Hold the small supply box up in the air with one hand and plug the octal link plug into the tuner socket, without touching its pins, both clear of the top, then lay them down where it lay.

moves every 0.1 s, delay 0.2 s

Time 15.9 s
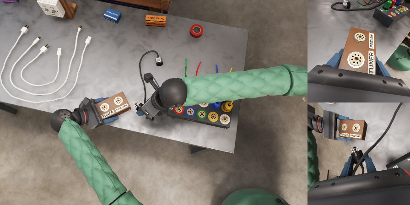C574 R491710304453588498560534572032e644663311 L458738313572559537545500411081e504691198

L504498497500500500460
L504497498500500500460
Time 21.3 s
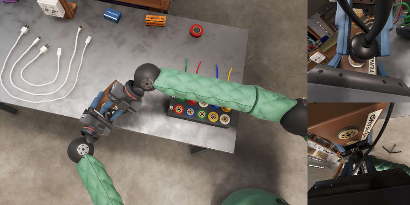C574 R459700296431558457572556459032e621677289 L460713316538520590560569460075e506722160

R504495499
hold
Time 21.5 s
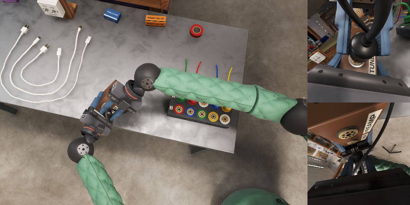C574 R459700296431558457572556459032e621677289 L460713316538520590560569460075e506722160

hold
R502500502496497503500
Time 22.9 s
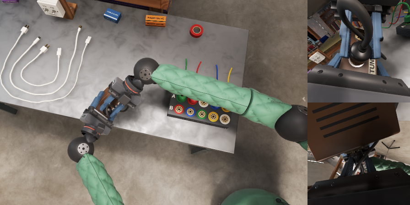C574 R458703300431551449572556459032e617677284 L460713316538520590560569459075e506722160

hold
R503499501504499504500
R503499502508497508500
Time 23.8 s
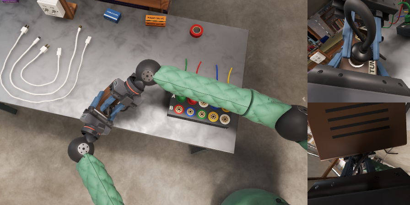C574 R458703300429549450568567469031e618680284 L460713316538520590560569460075e506722160

R502502505501501501500
R501501506495504494500
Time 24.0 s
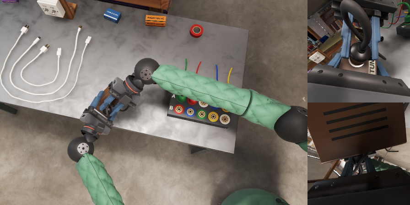C574 R458704301429549450568565467031e617679284 L460713317538520590561568459075e506722161

R501502505500502499500
R503503504507499507500e488494490
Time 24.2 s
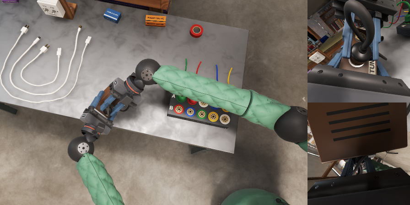C574 R458704301429549449568566469031e617680283 L460714317538520590560569459075e506722161

R503502505502501502500e483486487
R502500506496504494500
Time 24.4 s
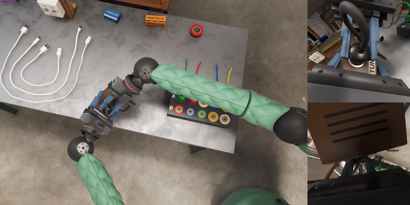C574 R457704301430549449569564467031e616678282 L460714317538520590561568459075e506722161

R501502505501502499500
R502503504507499507500
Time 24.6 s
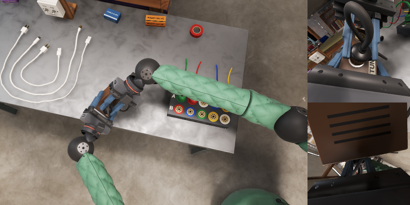C574 R457704301429548449568566468031e616678283 L460714317538520590560568459075e506722161

R503502505502501502500
R502500505495504494500
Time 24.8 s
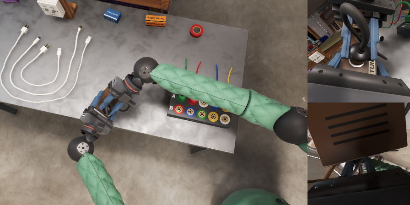C574 R457705302430549448569565467031e615677282 L460714317538520590561568459075e506722161

R502501504500502499500
R504503503507499506500
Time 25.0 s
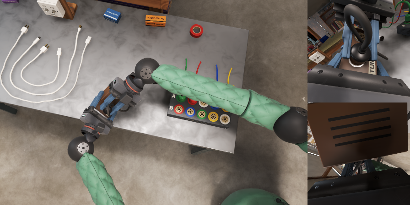C574 R457705302429548448568566469031e615678282 L460714317538520590560568459075e506722161

R504502504505500504500
R503500504500502499500
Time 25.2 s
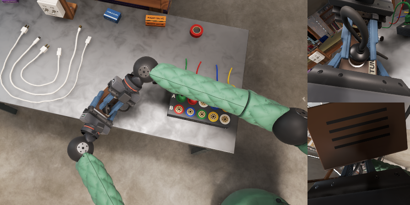C574 R457705302430548448569564467031e614677281 L460714317538520590561568459075e506722161

R502500504499503498500
hold
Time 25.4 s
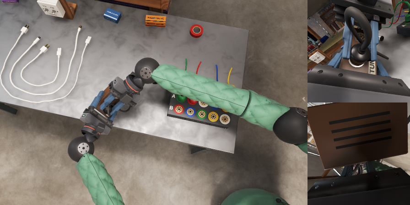C574 R457705302429547448567568470031e615678282 L460714317538520590560569460075e506722161

hold
R504497501
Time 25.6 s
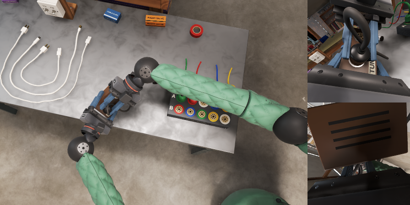C574 R457705302429548448568566468031e615677282 L460714317538520590561568459075e506722161

R505494497
R506493496
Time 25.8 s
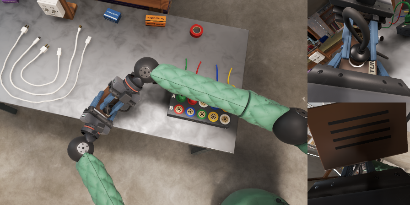C574 R457705302429548448568566468031e615677282 L460714317538520590561568459075e506722161

R505493495
hold
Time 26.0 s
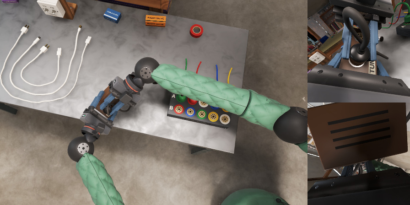C574 R458704302429548449568566468031e616679283 L460713317538520590560569459075e506722160

R504495497
hold
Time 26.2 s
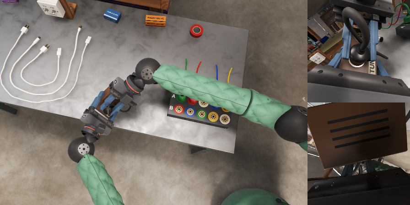C574 R458704301429548449568566468031e617679284 L461712316538520590560569460075e506722160

hold
R504497499
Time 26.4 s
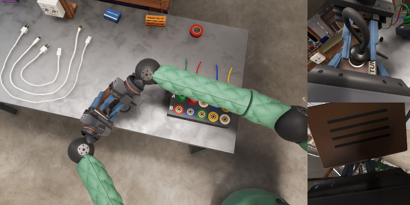C574 R458704301429548449568566468031e617679284 L460712316538520590560569460075e506722159

R503499500500500500525
hold
R503498500
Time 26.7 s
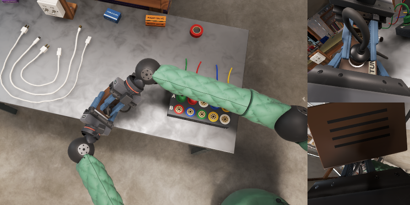C574 R458704301429548449568566468031e617679284 L460712316538520590560569460075e506722160

hold
R505495500
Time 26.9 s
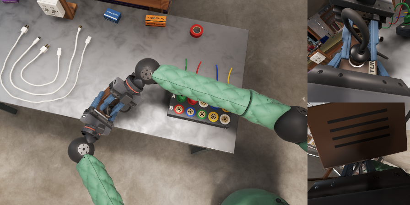C574 R458704301429549449568566468041e617679283 L460713316538520590560569460075e506722160

R511490504
R518485509e504494506 L502496499500501499500
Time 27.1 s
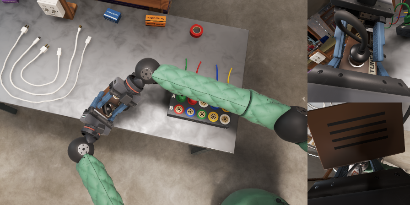C574 R458704301429549449568566468056e617679283 L460713316538520590560569460075e506722160

R526478512e513496515 L503497499497503498500e497491512
R531470512e518498518 L504499499494505497500
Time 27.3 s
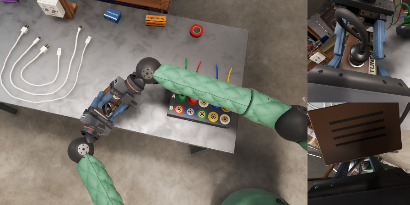C574 R459703302429549449568566468056e619680285 L460713316538520590560569460075e506722160

R531467508e518497517 L503500498491508497500
R529465504e517495515 L504502498489510496500
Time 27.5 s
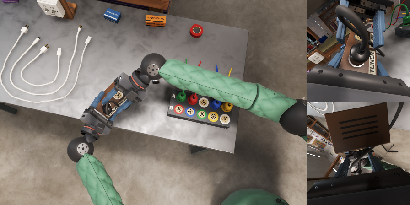C574 R464699305429549450568566468056e625680291 L461713316540521589560567457075e505721160

R528462500e516494514 L504502498488510495500
R526464496e513494511 L505503497487509495500
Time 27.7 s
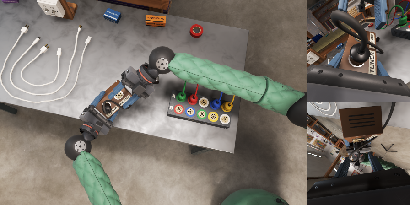C574 R471693307429549450568566468056e631681297 L461714316546526585559563449075e503718162

R521470495e507494507 L505505497487509496500
R514477495e501495502 L504505497487509497500
